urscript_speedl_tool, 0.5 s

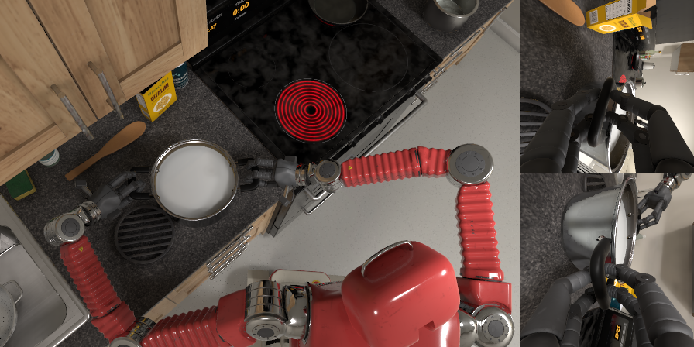R 57 1152 425, -89 43 17, -43 -90 6, 0, tips 18 -9 146, 18 0 143, -18 3 144, -18 -6 146. L -252 1152 390, 56 47 69, 36 -88 30, 10, tips 18 11 144, 18 -15 149, -18 -6 145, -18 4 145. Camera 1328, 7 94 34, 100 -8 0

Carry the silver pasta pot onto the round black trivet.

speedl(in_tool([0.018, 0.007, 0.016, -0.01, 0.02, 0.00]), a=5) # right
rq_move(255) # right
set_thumb([0.000, 0.000, 0.000]) # right
set_index([0.000, 0.000, 0.000]) # right
set_middle([0.000, 0.000, 0.000]) # right
set_ring([0.000, 0.000, 0.000]) # right
speedl(in_tool([0.004, -0.013, -0.023, 0.00, 0.01, -0.01]), a=5) # left
rq_move(254) # left
set_thumb([0.000, 0.000, 0.000]) # left
set_index([0.000, 0.000, 0.000]) # left
set_middle([0.000, 0.000, 0.000]) # left
set_ring([0.000, 0.000, 0.000]) # left
